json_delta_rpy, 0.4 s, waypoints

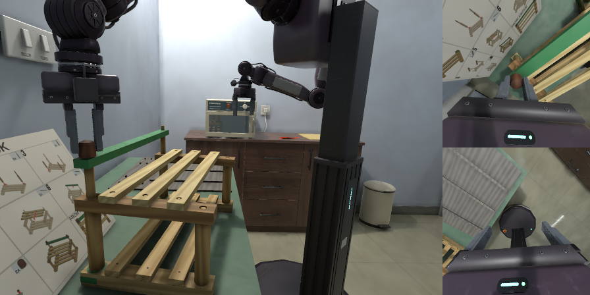R 376 -13 282, 0 0 -100, 0 -100 0, 110. L 6 796 273, 0 0 -100, -10 -99 0, 26. Base. Camera -474 917 367, 72 -67 -21, -67 -74 3

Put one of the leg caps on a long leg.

{"right": {"position": {"x": 0.0, "y": 0.3, "z": 0.0}}, "left": {"position": {"x": 0.0, "y": 0.0, "z": 0.8}, "grip": 0.38}, "base": {"forward": -0.3, "left": 0.0, "turn_left": 0.0}}
